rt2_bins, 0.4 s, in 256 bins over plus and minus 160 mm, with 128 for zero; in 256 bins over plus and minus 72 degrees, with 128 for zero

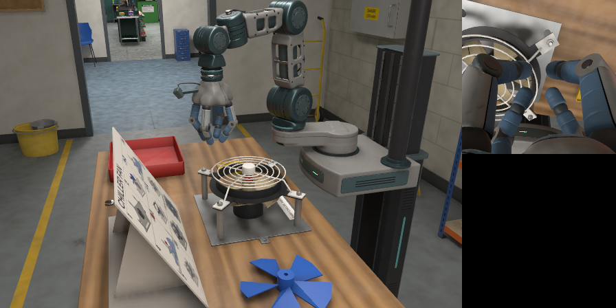R 506 107 210, 0 0 -100, -54 -84 0, 31, tips 0 -25 157, 25 0 157, 0 25 157, -25 0 157. Base. Camera 723 1159 597, -23 -90 -38, -97 25 -1

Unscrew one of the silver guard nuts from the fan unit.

0 147 117 90 128 128 107 238 128 134 127 120 128 127 128 120 127 136 128 127 128 128 128
